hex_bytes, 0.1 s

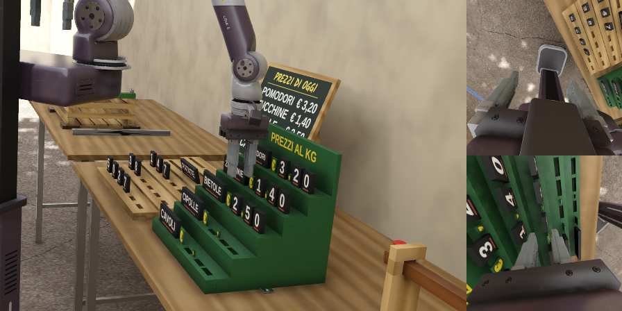R 48 341 1363, 1 100 -1, -93 0 -38, 28. L -498 91 1836, 0 100 0, 93 0 -37, 94. Base. Camera 545, 2 22 98, 100 -9 0

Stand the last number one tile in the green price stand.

6CB7FB829800800800B48800800800800800800000800800800
